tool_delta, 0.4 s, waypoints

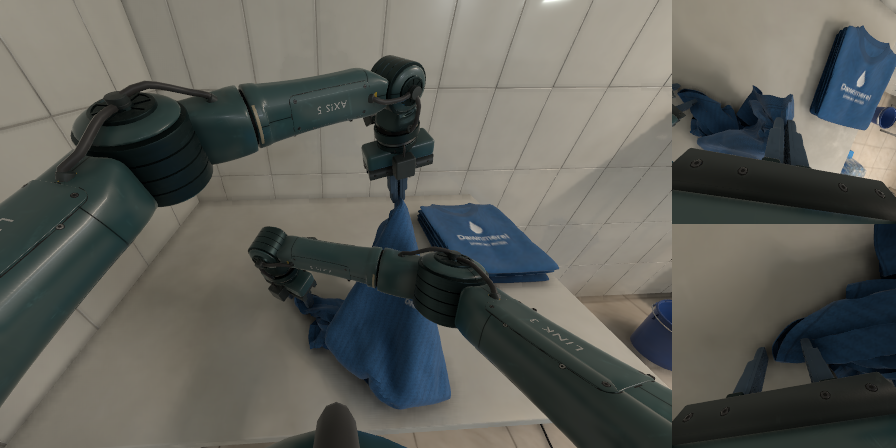R -88 497 373, 16 97 19, 85 -4 -52, 46. L 124 238 427, 20 95 23, 96 -24 12, 4. Base. Head 0 36. Camera 1320, 0 59 81, 100 0 0

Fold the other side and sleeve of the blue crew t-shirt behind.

R500500507 L500500500500500500497 B500500500 E501500
